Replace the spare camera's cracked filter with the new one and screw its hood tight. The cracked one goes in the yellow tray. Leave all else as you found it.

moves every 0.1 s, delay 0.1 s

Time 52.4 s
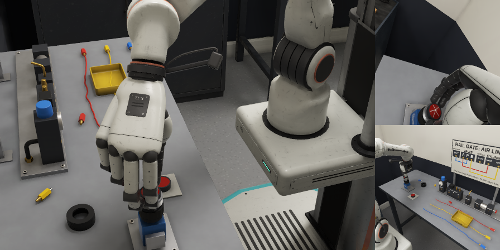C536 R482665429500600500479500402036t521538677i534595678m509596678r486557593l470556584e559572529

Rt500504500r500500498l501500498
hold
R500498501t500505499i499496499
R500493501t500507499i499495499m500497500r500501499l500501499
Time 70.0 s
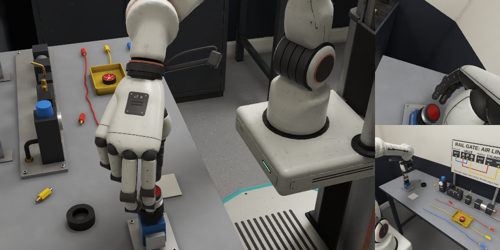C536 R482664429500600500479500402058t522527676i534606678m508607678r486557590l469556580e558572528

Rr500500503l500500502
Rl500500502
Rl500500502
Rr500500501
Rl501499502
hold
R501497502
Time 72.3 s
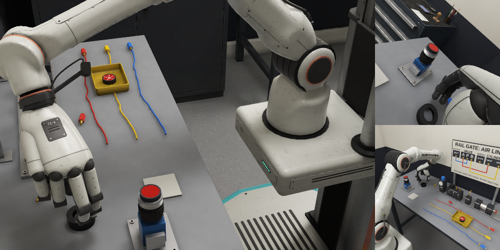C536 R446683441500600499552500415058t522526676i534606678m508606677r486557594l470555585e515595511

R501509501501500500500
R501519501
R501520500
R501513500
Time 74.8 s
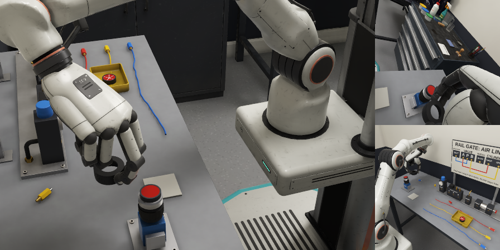C536 R467655434499600499586500449045t522532676i534598678m509599678r486558582l470558574e520593505

R541506487501485499500t501516497i499491498m500493498r499502498l500501499
R528512492500487498500t501513497i499492498m500494498
R515512497500490498500t501511498i499493499m500495499r500502499
R505507500501495499500t501510498i499494498m500496498r500502499
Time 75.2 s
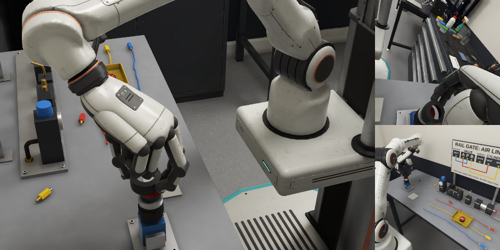C536 R481657429499600500595501469046t522532676i534598678m509599678r486560580l469559572e527590502

R503502500500498499500t501513498i499493499m500495499
R501499501i499493498m500495498
Rt502517497i499491498m500493498
R501500501t502515497
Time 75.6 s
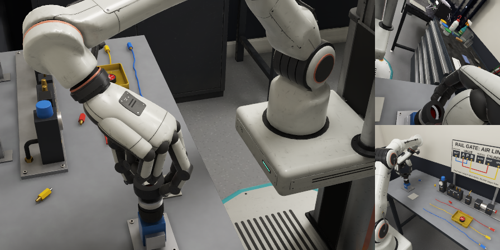C536 R482659429500600500596500472046t522532677i534598678m509599678r486561579l469559572e527591501

R502504501t502516497
R502508502
R502509502
R501507501
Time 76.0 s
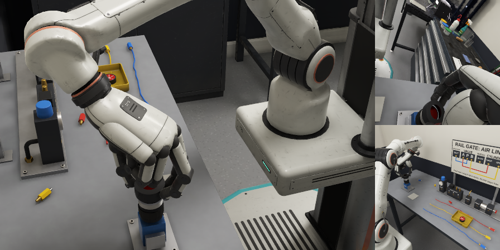C536 R482662429500600500596500472045t522532677i534598678m509599678r486561579l469559572e527591501

R500505501
R501505501
R501503501
hold
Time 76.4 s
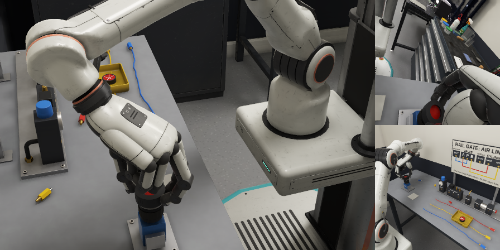C536 R482665429500600500596500472045t522532677i534598678m509599677r486561579l469559572e527591501

hold
R500500501500505500500
R499500501500511500500
R499500502500521500500
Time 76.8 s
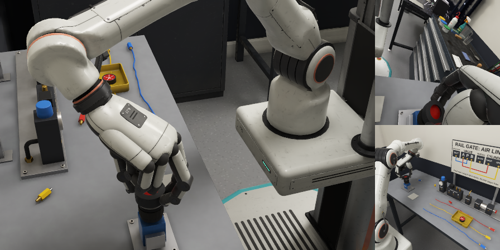C536 R482665429500600500593500464045t522532677i534598678m509599677r486561579l469559572e527590502

R499500502500531500500
R499499502499539501500
R499499502499544501500
R500499503498545501500
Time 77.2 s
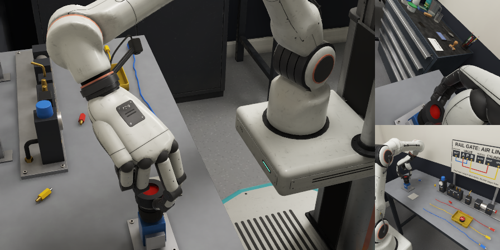C536 R482665429501600502560501420045t522532677i534598678m509599677r486561579l469559572e537581513

R500499503498545502500
R500499503498542502500
R500499503499538502500
R500499502499534502500
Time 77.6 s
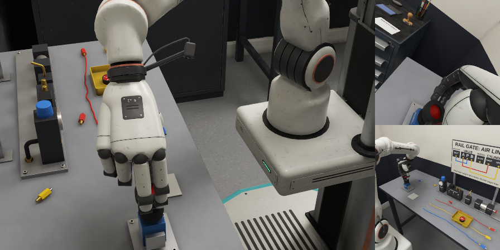C536 R482665429502600501500501400045t522532677i534599678m509599677r486561579l469559572e553573525

R500499502499530502500
R500499503499527501500
R500499502500525501500
R501499502500523502500
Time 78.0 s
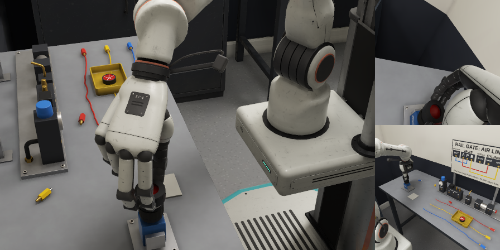C536 R482665429502600500462501407045t523533677i534599678m509599677r486561579l469559572e560572530

R501499502500521502500
R501499502500520501500
R501499502500520500500
R501499502501520501500t500514497i498490498m500493498
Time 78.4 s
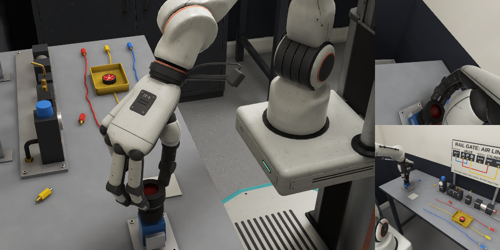C536 R482665429501600499434500425045t522533677i534599678m509600678r486561579l469559572e564571533

R501499501501521501500
R501499501501524500500
R500499502500527500500
R500499502501530501500
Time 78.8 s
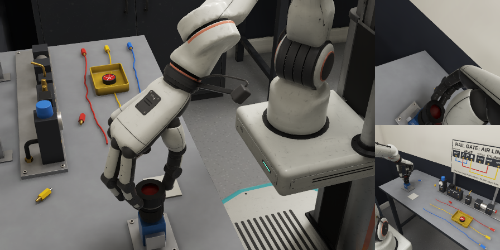C536 R482665429501600499412501452045t521533676i534599678m509600678r486561579l469559572e565571532

R501499501501535500500
R501499501501539500500
R500499501501543500500
R500499501501547500500
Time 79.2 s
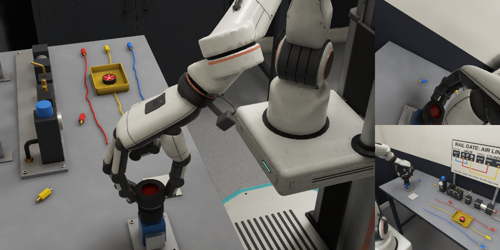C536 R482665429500600499400500506045t522533676i534599678m509600678r486561579l469559572e562572524

R501499501502548499500
R501499501502547499500
R501499501501547499500
R501499501501546498500
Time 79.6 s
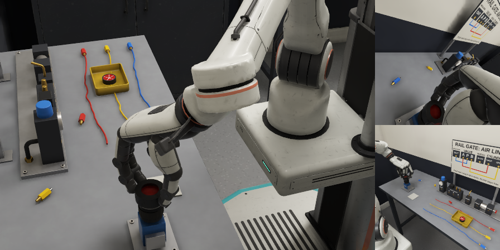C536 R482665429499600499429500571046t522532676i534598678m509599677r486561579l469559572e554579504

R500500501501540498500
R501500501500532499500t501514497i498491498m500494499
R501499501500518499500
hold
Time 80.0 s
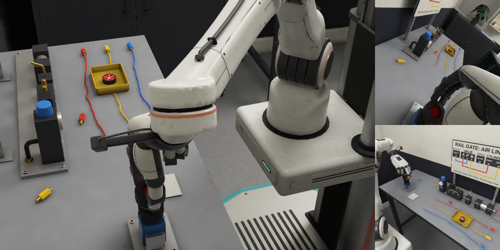C536 R482665429499600500478500598046t522532676i534598678m509599678r486561579l469559572e543590489

Rt502515497
hold
Rt501511498i499493499m500495499
Rt500504499i500497499m500498499
Rt500499500i500501500m500501500
R501499501500498500500t500499500m500501500
R501499501500495500500t500498500i499502500m500502500
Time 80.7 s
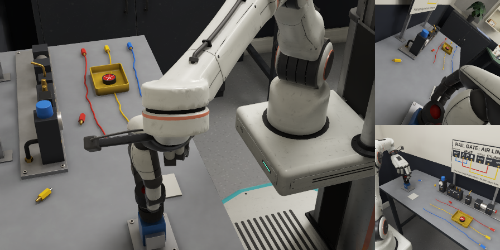C536 R482665429500600500479500598048t522531676i534599678m509600678r486561579l469559572e543591488

R501499501500484500500t500498500i500502500m500502500
R501499501500472500500t500495500i500506500m500505500r500499501l500499501
R501498502499461501500t500497500r500498506l501497504
R501498502499455501500r500498505l501496505
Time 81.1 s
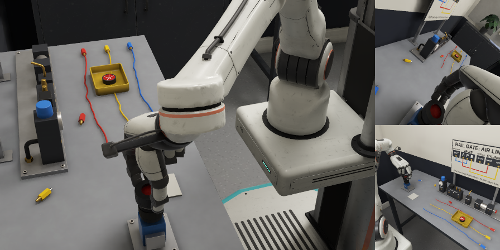C536 R482665429501600501449500586057t522527676i534605679m509605678r486560580l469559573e550583497

R501497502499452501500t499500500r500498509l501498507
R501498501499452501500
R501498502499452501500r500499507l501500503
R501498502499453501500r500500503l501500502
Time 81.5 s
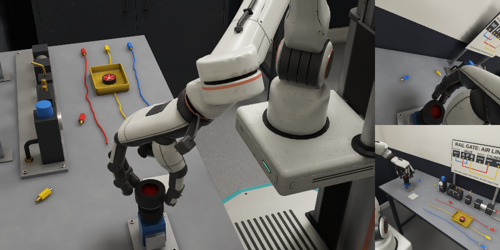C536 R482665429501600501407500537059t521526676i534607679m509606678r486558590l469556581e557576512

R501497502498456501500i500499499r500500503l500500503
R500498502498461500500
R499498502498465500500
R499498502498470501500l501500501
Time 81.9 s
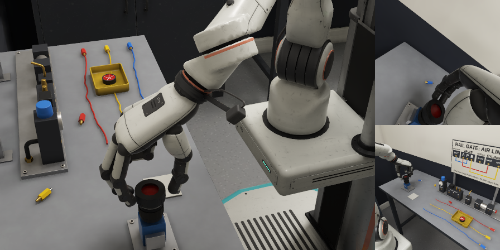C536 R483665429501600502404501471058t521526676i534606678m509606678r486557594l469555584e563572528

R499497503498474501500
R499498503499477500500
R499498502499479500500
R499499501498479500500
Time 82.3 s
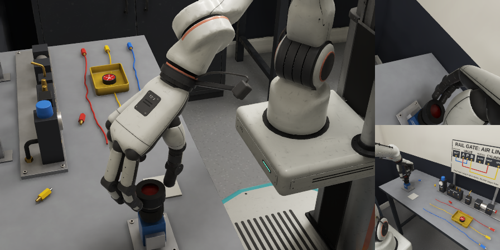C536 R482665429500600502425501434058t521526676i534606678m509606678r486557594l470555585e565571533

R499499502499480500500
R499499502499480500500
R499499502499478499500
R499499502499477499500
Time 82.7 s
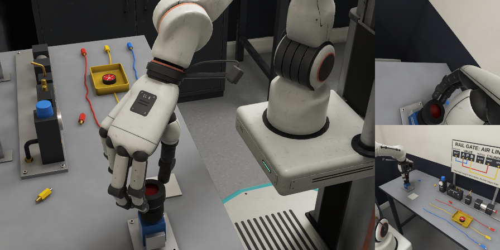C536 R482665429499600501449501414058t521526676i534606678m509606678r486557594l470555585e564571532

R499499501499476499500
R499499500499474499500
R499500501500471499500
R499500501500468499500
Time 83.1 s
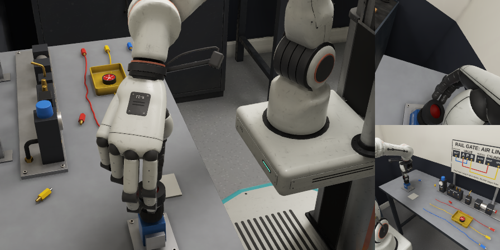C536 R482665429499600500485500401058t521526676i534606678m509606678r486557594l470555585e558572528

R499500501500463499500
R499500501500460499500
R500500501501456498500
R500500501501454498500
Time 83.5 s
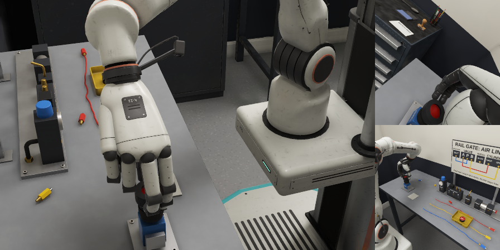C536 R482665429498600499547500412058t521526676i534606678m509606678r486557594l470555585e541579516

R499500501501455498500
R500500501502459499500
R500500500502466499500
R501500500502478498500
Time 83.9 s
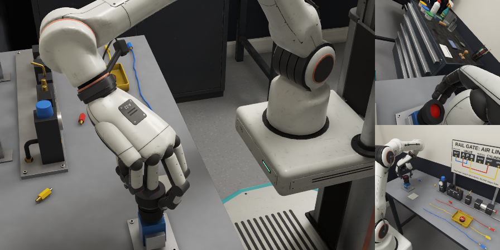C536 R482665429498600498591501459058t521526676i534606678m509606678r486557594l470555585e528589503

R500500501502491498500
hold
hold
Ri500501500m500499500
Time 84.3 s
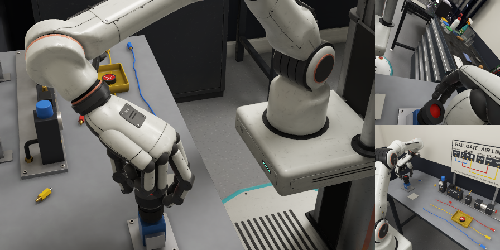C536 R482665429500600499596500472058t521526676i534606678m509606678r486557594l470555585e526591501

Rt500505500i500496500m500495500
hold
Rt500505500m500495500
R501499502500501500500t500504500i500496500m500496500
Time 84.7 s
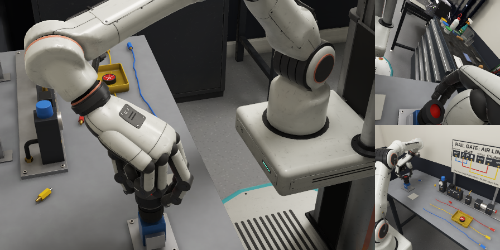C536 R482665429500600500596499472050t521531677i534602678m509602678r486557594l470555585e526591500

R501499502500503500500t500504500m499500500
R500499501500507501500t501505499i500499500m500497499r500500499
R500499501500518501500t502518496i499493499m500491497r500500496l500501497
R501499502499529500500t503530492i498486497m499484495l501500496
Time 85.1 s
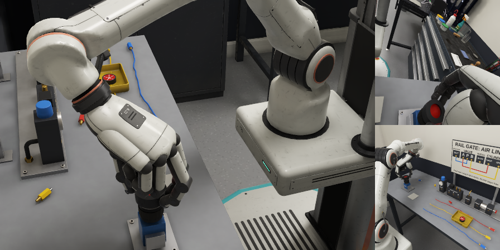C536 R482665429500600501593500463048t521532676i534601678m509601678r486557594l470555584e527590502

R501498502499538500500t503532491i498484496m499483494r500500496l501501496
R501498502499544501500t503532491i498484496m499483494r500500496l501501496
R501498502498546501500t503531492i498485497m500484495r500500496
R501498502498545501500t503530492i498486497r500501496l500501497
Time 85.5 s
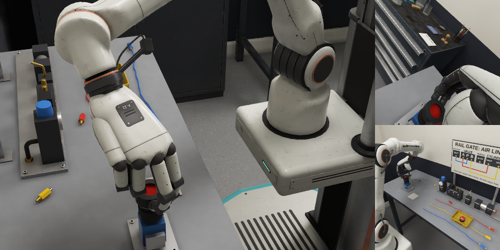C536 R482665429501600502555501417045t521533676i534600678m508599677r486557588l470557579e537581513

R501498502498542502500t503528493i498487497m500486496r499501496l500501497
R501498502498539502500t502525494i498489498m500488497r499501496l500501497
R501498502499535502500t502523495i498490498r500501496l500501497
R501498502499531502500t502521495i499491498m500489497r500501497l500501497
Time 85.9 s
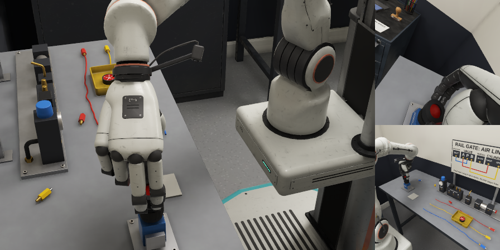C536 R482665429502600501490501401045t521533676i534600678m509600678r486558582l469558574e555573526

R501498502499528502500t501519496m500490497r500502498
R501498501500524502500t501518496i499491498r499502498
R501498501500522501500t501517496
R501498501500522501500i499492498r499501499
